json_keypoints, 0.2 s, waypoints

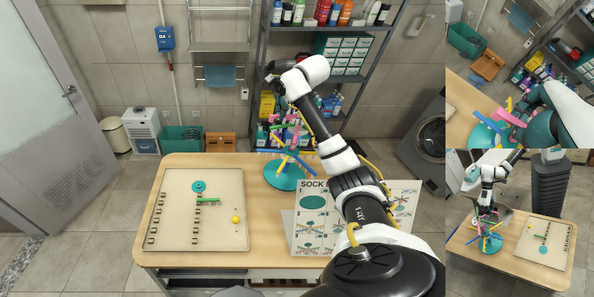R 494 -542 395, -1 1 -100, 88 -48 -1, 6, tips 15 36 124, 23 57 126, 6 57 125, -10 43 56, -22 42 51. Base. Head -30 42. Camera 65 -48 790, 64 -37 -67, -50 -87 0
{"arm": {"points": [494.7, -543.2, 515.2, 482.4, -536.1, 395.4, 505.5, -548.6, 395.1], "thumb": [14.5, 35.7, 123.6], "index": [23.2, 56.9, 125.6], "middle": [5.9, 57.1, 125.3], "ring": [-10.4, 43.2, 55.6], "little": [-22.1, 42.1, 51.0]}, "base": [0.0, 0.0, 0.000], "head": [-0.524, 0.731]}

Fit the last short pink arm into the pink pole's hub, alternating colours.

{"arm": {"points": [479.7, -600.5, 533.2, 471.0, -595.3, 413.2, 488.7, -604.7, 413.2], "thumb": [17.2, 58.6, 113.9], "index": [20.7, 42.5, 119.8], "middle": [5.3, 45.9, 119.9], "ring": [-10.6, 43.5, 55.3], "little": [-21.4, 41.2, 50.7]}, "base": [0.1, 0.0, 0.000]}
